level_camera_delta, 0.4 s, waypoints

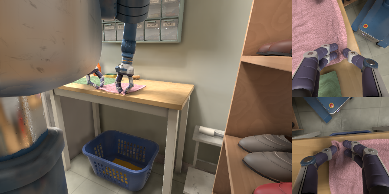R -119 201 760, -13 99 -8, -90 -8 43, 14, tips 0 -16 144, 12 13 147, -12 16 146. L -285 199 854, 46 86 -20, -70 21 -68, 10, tips 0 14 145, 12 -13 147, -12 -14 147. Camera 1019, 1 29 96, 100 -2 0

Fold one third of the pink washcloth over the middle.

R496505503501500503495t500498501i500492500m500493501 L504505504506500494490t500492501i500509500m500509500
